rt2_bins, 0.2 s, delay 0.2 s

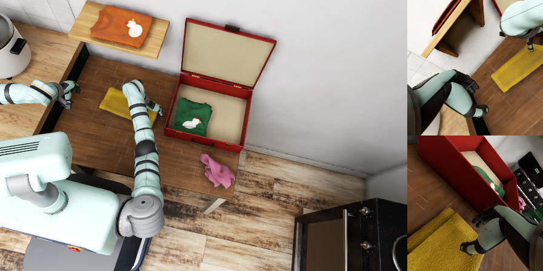R 563 -79 838, 1 14 -99, -4 -99 -14, 48, tips 13 9 105, 18 69 105, 3 70 105. L 449 203 1033, 1 0 -100, -100 0 -1, 39, tips 12 -14 104, 18 -65 105, 3 -65 105. Base. Camera -6 -322 2036, 40 -2 -92, 23 -97 12

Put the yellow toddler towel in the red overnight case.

0 128 128 123 129 130 130 104 128 128 128 128 128 128 128 128 128 128 128 128 128 128 128 132 128 128 128 128 128 128 128 128 128 128 128 128
